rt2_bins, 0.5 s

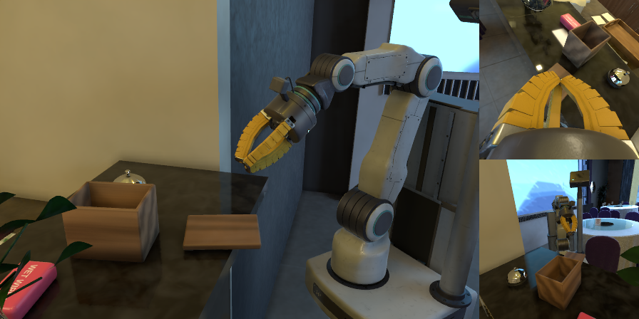R 407 24 139, 82 5 -58, 35 -84 41, 2. Camera 756 613 427, -46 -80 -38, -87 50 0

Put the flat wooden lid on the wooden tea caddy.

0 120 128 108 127 135 129 152
